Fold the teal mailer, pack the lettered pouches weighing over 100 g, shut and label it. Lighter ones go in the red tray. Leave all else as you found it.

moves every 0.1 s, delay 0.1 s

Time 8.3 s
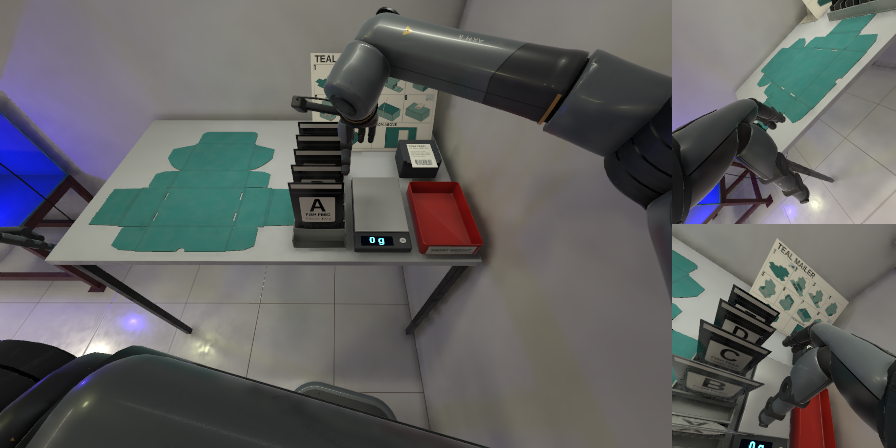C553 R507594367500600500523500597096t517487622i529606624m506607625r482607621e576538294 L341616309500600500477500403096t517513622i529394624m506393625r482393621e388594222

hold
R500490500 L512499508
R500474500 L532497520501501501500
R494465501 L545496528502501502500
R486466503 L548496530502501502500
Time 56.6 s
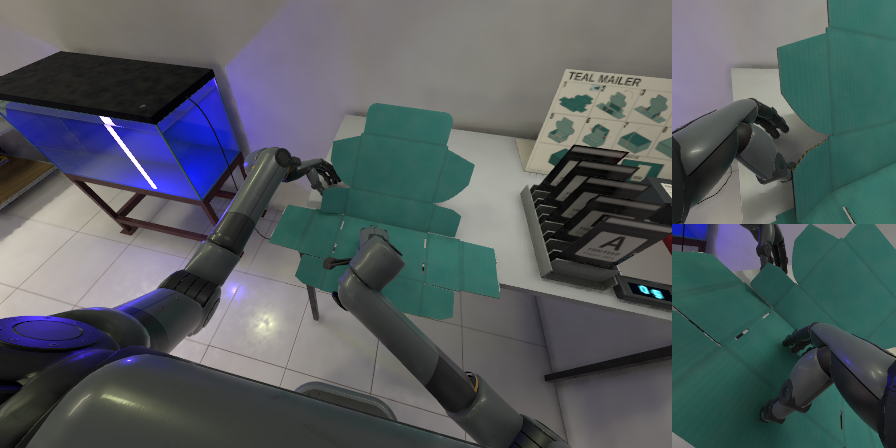C553 R518646332501600507516493598096t518491622i529606623m506607624r482607621e567625237 L494640389566572479469500405051t517484624i527418625m506416624r484416621e433614289

L522489482495516491500t500505500
L524495489494515491500t501500500i500503500m500503500r500503500
L518498493494509493500t501496500i500502500m500501500
Rm500485504 L512499495495504496500t502484499i499507500m500504500r500505500
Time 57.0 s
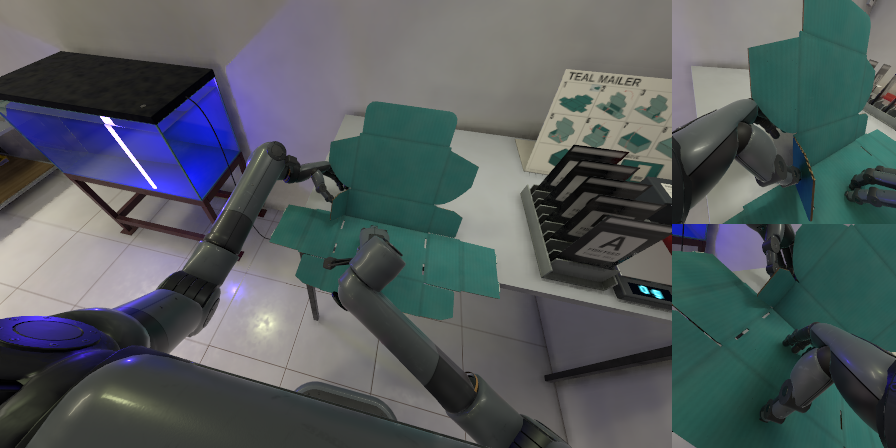C553 R518646332501600507517493598096t518491622i529606623m506607624r482607621e567625237 L501634378568562461450500413058t516491623i527417625m506416624r484417621e434613291

Rm500486504 L506502495496501498500t503470495i499514498m500507499
L505503494496499498500t503467492i499518497m500510498r500505500
L505507488494495496500t503474493i499515497m500511498
L505511482493492494500t500513503i500496501m500500501
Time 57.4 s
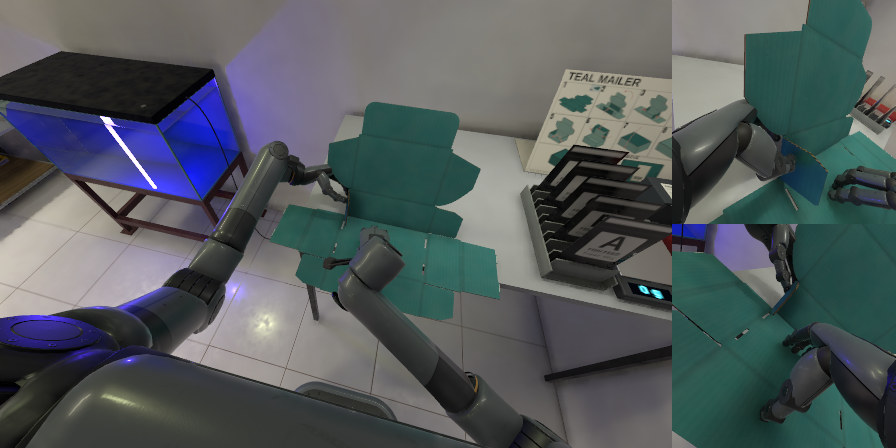C553 R518646332502600507517492598096t518491622i529606623m506607625r482607621e567625237 L505633374570554453445498416030t517472622i526428624m506422624r485421621e436613291

Rm500486503 L506512481493491494500t499515505i500495502r501506500
L506510485494490494500t498510504i500499501m500497501r501507500
L506506493495491495500t500493499m500501500
L506504498496492496500t502483495i499508498m500504499
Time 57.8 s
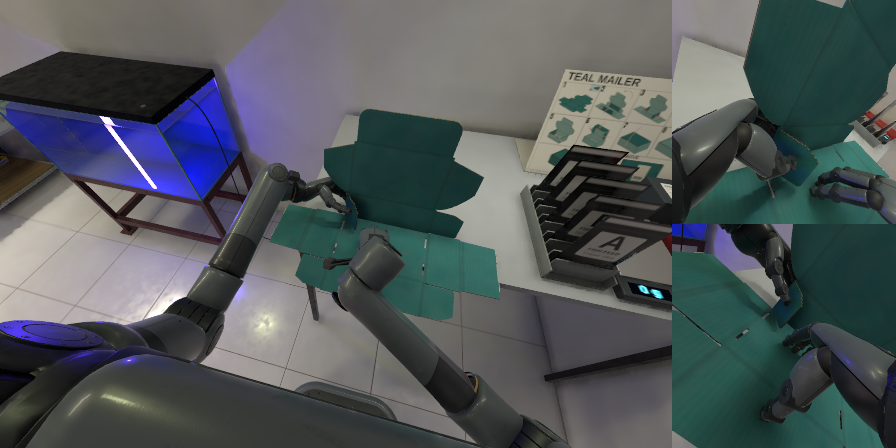C553 R518646332501600507517492598096t518491622i529606623m506607625r482607621e567625237 L507636367580543458456494410032t517474623i526427625m506425624r485428621e436620279

Rm500486502 L505503501497492496500t503475491i499513497m500507498e501505488
L505503502497492496500t504475489i499517495m500508498e498504489
L504502501498493497500t503480491i499517495m500506498e496503491
Rt500502501 L503501501499495498500t502487494i499517495m500507499r500502500e496502493
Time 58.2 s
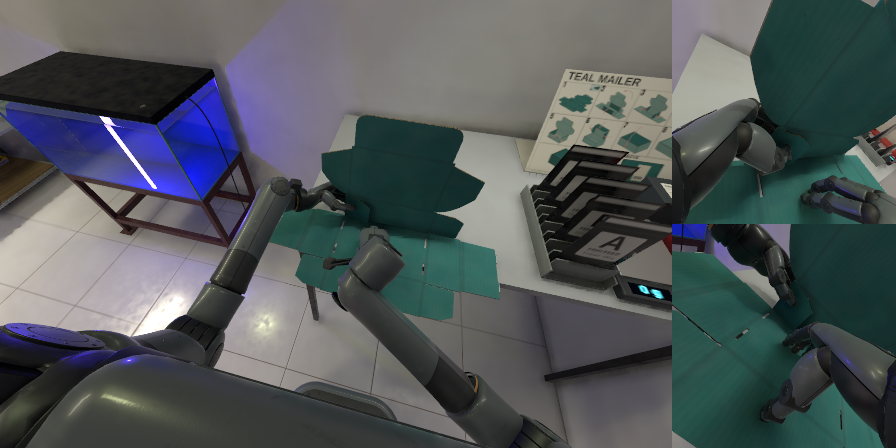C553 R518646332501600507517493598096t518491622i529606623m506607625r482607621e567625237 L510637366587536466467492406004t518454617i525436623m506432623r485431621e436622273

L504501501499496499500t502485493i498518494m500506499r500505500
L505502502500496499500t502484492i498519493m500506499
Rt500501500 L506502501500496499500t503481490i498520492m500507498r500505500e499502495
L506502501500497499500r500504500e496501496
